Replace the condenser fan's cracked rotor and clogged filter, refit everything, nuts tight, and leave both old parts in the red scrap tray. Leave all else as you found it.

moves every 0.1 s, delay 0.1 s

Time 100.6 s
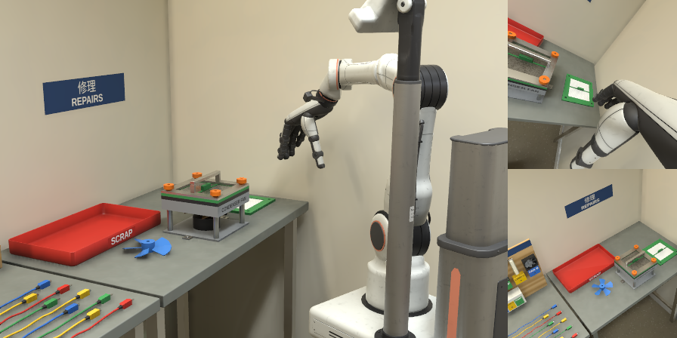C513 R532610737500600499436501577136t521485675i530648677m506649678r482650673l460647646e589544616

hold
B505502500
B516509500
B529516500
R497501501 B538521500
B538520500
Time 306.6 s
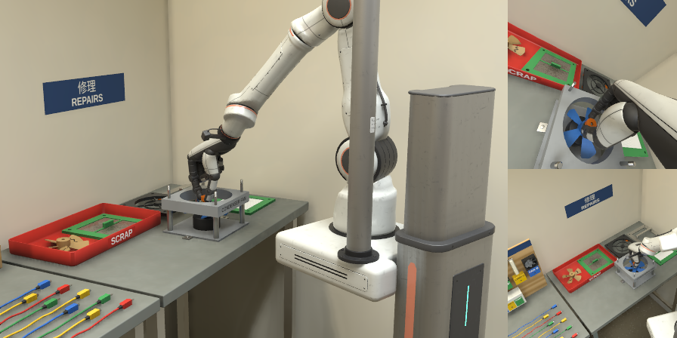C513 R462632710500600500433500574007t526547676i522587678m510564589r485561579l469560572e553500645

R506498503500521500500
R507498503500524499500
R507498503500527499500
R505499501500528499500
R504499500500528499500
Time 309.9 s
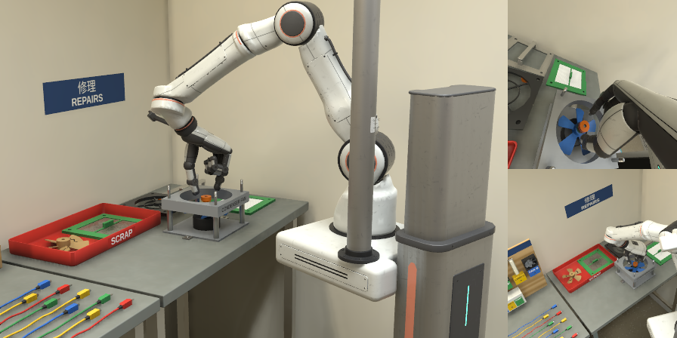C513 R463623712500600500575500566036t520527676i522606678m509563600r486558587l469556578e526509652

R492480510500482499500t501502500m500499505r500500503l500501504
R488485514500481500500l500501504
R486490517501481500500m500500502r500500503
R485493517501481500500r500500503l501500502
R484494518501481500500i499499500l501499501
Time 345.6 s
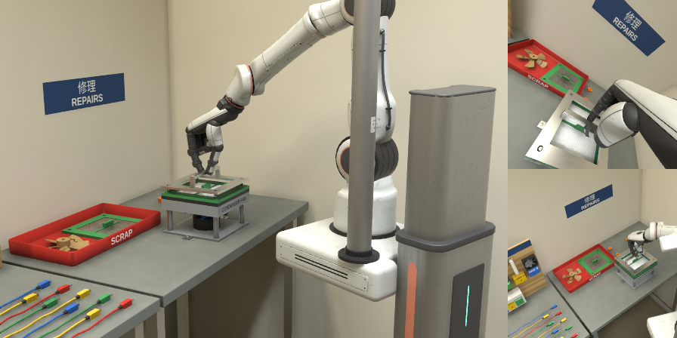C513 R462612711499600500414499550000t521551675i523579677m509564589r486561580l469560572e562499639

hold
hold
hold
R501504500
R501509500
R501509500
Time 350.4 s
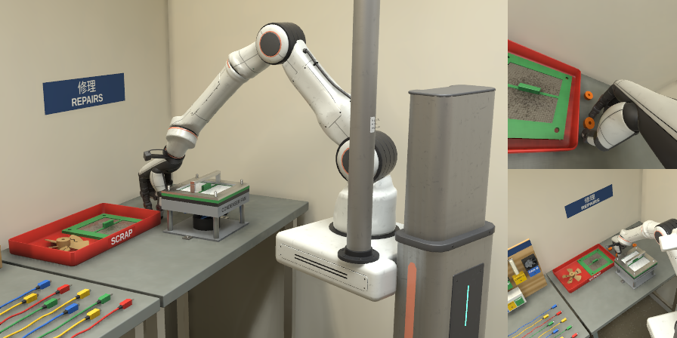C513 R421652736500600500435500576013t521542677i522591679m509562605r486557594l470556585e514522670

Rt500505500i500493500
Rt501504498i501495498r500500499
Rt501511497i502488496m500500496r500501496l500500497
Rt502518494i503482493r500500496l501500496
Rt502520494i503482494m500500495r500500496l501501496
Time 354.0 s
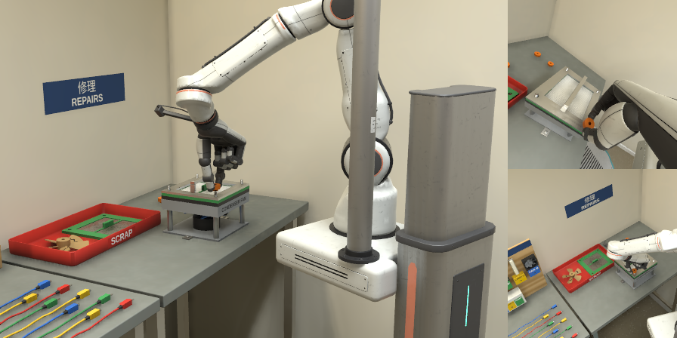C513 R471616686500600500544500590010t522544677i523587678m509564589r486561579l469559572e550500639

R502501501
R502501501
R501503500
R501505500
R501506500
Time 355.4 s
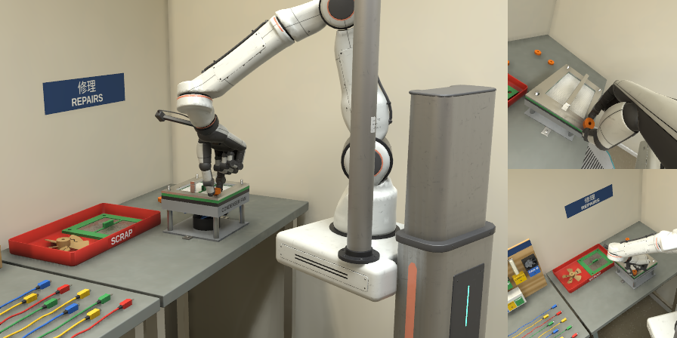C513 R471619686500600500544500590013t521542677i522589679m509564589r486561579l469559572e548500639

Rt501497500i500502500
Rt500492500i499509499m500499506r500500504l501498504
Rt500488500i499513500r500498505l500498504
Rt499487500i499515500m499498511r500497510l501497508
Rt500491500m499500509l500499505
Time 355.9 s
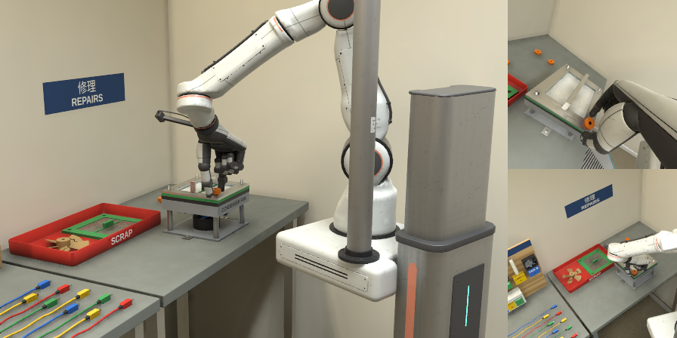C513 R471619686500600500544500590031t521530677i521603678m509562596r486559585l469557577e548500639

Rm500500508r500500505l501500505
Rm500500503r500500503l501500502
Rm500500503r500500503l501500502
Rl500500502
R499498497m500500502r500499502l500500502
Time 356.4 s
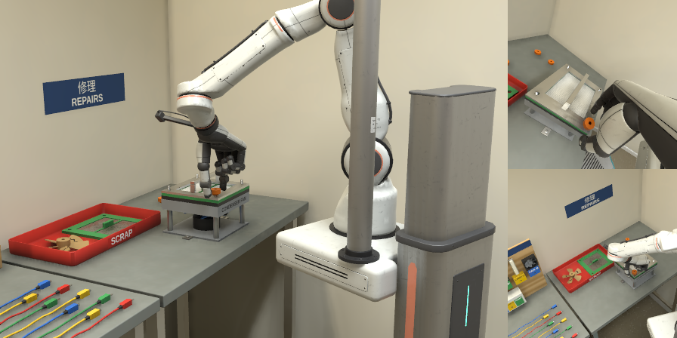C513 R471619686500600500544500590038t521526677i521608678m509562604r486558592l470556582e548500639

R495497491
R493497488l501499501
R495498489l501499501
R501499490
R508500488
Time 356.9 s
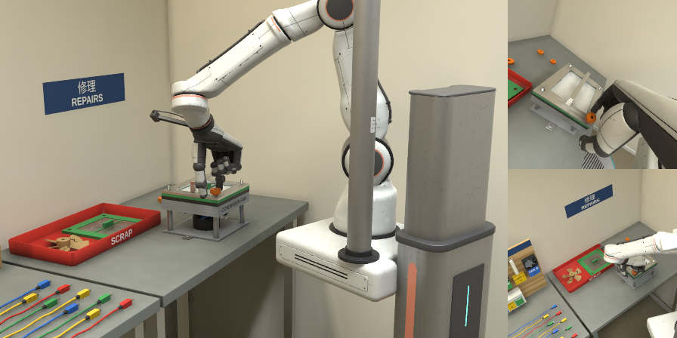C513 R469619681500600501544499590040t521525677i521611679m509562605r486557594l470555584e547500638

R509500483i500495499
R503499480i500493499
R494499481i501491499
R485499486i502491499
R480500495
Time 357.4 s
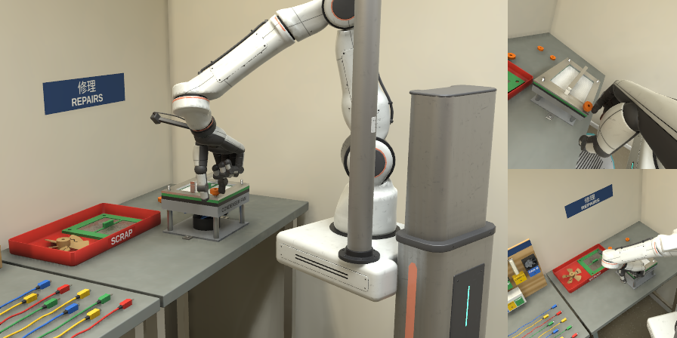C513 R468618672500600501545499589037t521525677i521606677m509562605r486557594l470555584e547500637

R480500504i502496500
R484500513i501500501
R491499518i499503501
R500499520
R509499518i499504500
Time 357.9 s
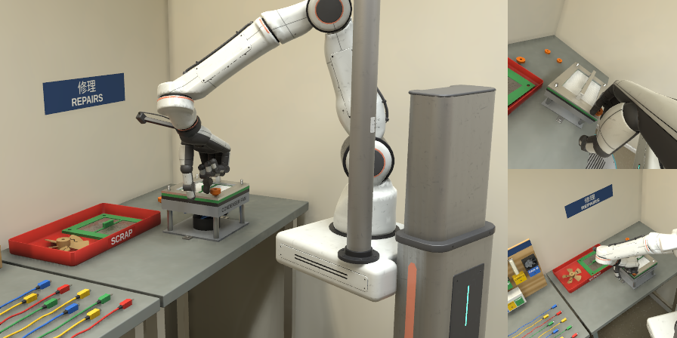C513 R461619678501600500544500590036t521525677i522603678m509562605r486557594l470555584e540502638

R517500512
R522500505i499506500
R523500496i498506500
R520500487
R512500482i498498500
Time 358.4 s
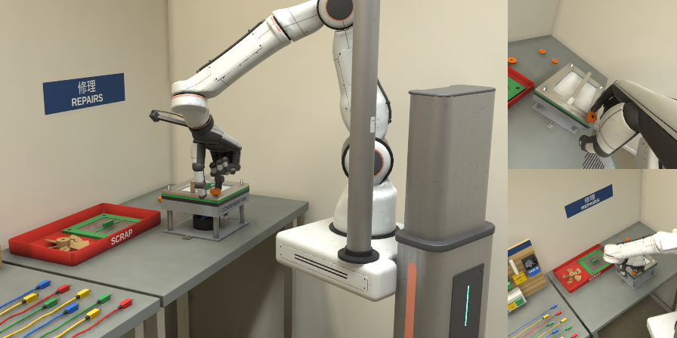C513 R469619681500600500544500590040t521526677i522612678m509562605r486557594l470555584e547500639

R504500480i499495500
R495500481i500493500
R486500485i501491500
R480500493i502490500
R478499503i503491500
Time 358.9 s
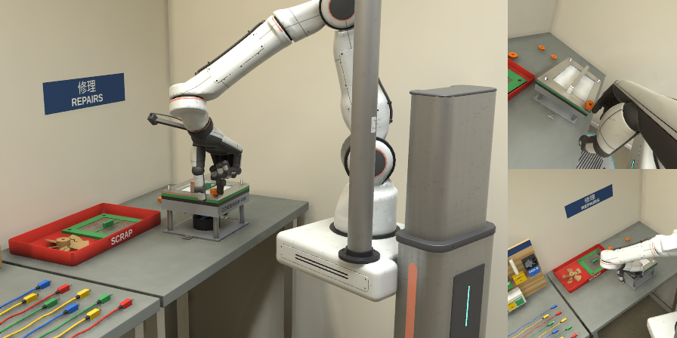C513 R468619671501600500545499589039t521525677i519610678m509562605r486557594l470555584e547500637

R481499513
R491500519i501500500
R500499520i500503500
R509499518i499505500
R516500512i499505500
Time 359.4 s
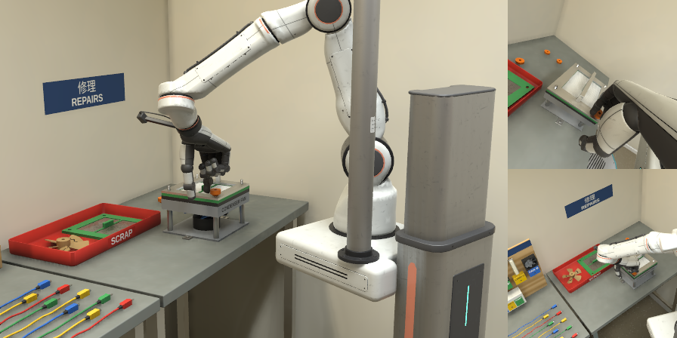C513 R462619680500600500544500590035t521526677i522602678m509562605r486557594l470555584e541502639

R521500504i499506500
R523500496i498506500
R521500487
R512500482i498498500
R504500479i499495500
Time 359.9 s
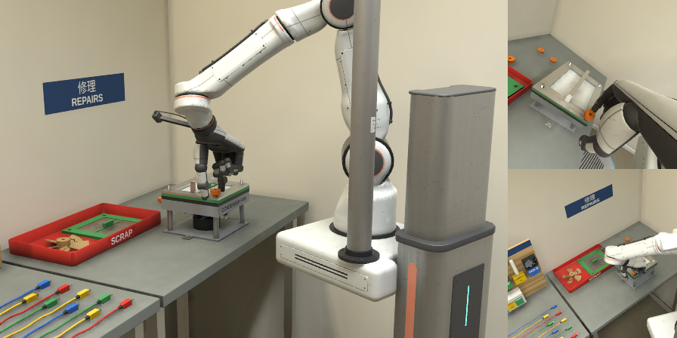C513 R470619679500600500544500590041t521526677i521613678m509562605r486557594l470555584e548500638

R495500480i500493500
R486500485i501491500
R480500493i502491500
R479499503i503492500
R481499513
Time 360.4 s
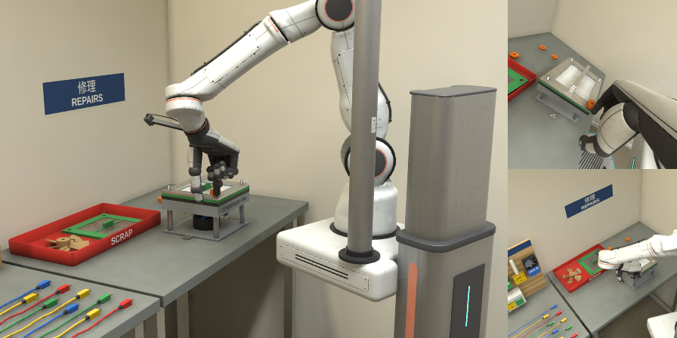C513 R464619672500600501545499589036t521525677i521604678m509562605r486557594l470555584e542501637

R490500519i501500500
R500499520i500503500
R509499518
R516499512i499505500
R521500504i498506500
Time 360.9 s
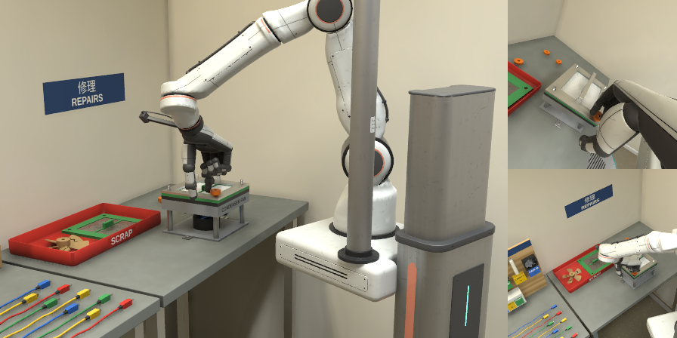C513 R463619681500600500544500590035t521526677i523603678m509562605r486557594l470555584e541502639

R522501496i498506500
R520501487
R513500481i499498500
R504499478i499495500
R495500480i500493500
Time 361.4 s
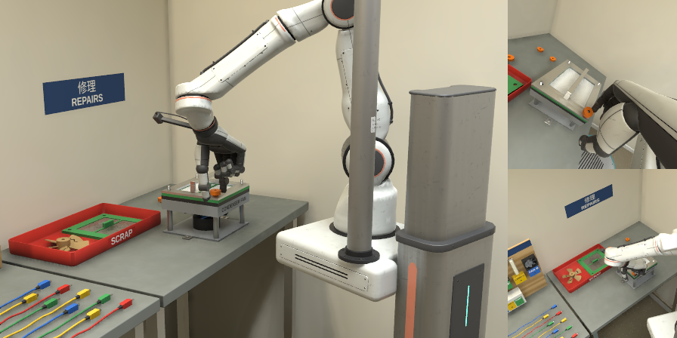C513 R471619677500600500544500590041t521526677i520614678m509562605r486557594l470555584e549500638

R486500485i501491500
R481500494i502490500
R478499503i503492500
R480499513i502496500
R490500518i501501500
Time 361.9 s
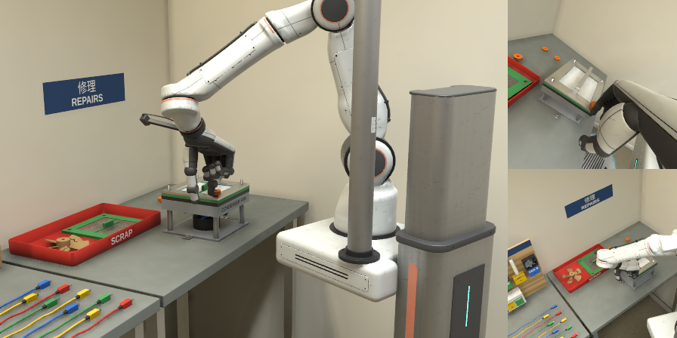C513 R463619673501600500545499589036t521525677i521604678m509562605r486557594l470555584e542501637

R500499519i500503500
R509499518
R516499512i499505500
R521500505i499506500
R520500499i498506500
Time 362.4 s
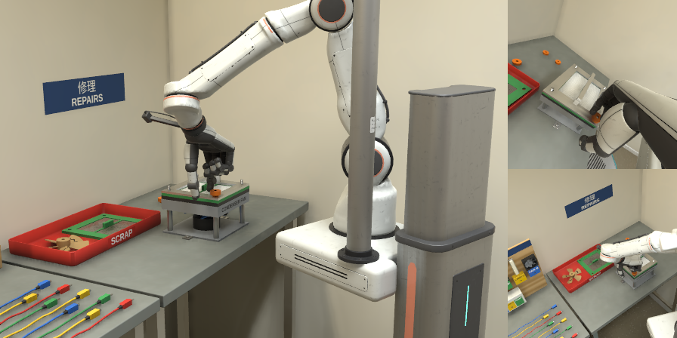C513 R464619682500600500543500590037t521526677i523605678m509562605r486557594l470555584e542501639

R512500497i498502500
Ri498499500
Ri499497500
Ri499496500
R505500495i500495500
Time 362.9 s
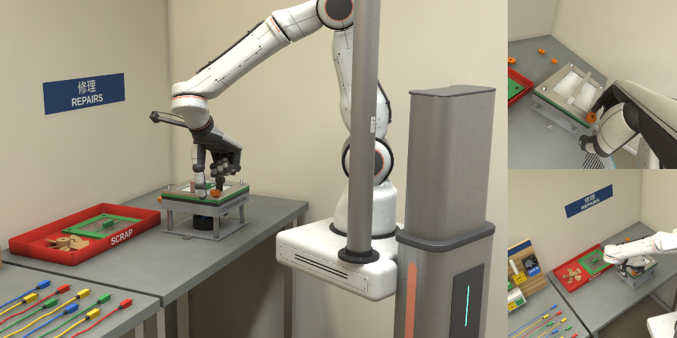C513 R468619681500600500544500590040t521525677i520612678m509562605r486557594l470555584e546501639

R510500489i500494500
R510500483i501493500
R503500480i501492499
R494500481i501491499
R485499486i502491499
